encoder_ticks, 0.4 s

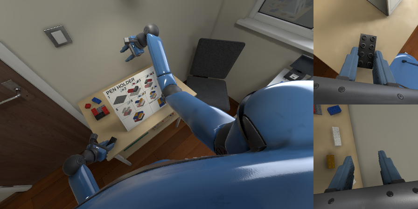R joints 1 51 74 39 -94 77, 757 -87 309, 41 62 -67, 74 20 64, 48. L joints 12 -25 135 30 -87 128, 363 163 47, 44 -41 -80, -69 -72 0, 30. Torso joints 595. Base. Camera 95 -26 748, 50 -20 -84, -37 -93 0
2059,2633,2895,2493,979,2926,48,2187,1758,3580,2388,1061,3507,30,595,0,0,2048

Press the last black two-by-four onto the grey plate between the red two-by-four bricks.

2060,2632,2897,2494,979,2927,48,2194,1924,3511,2407,987,3444,0,595,0,0,2048
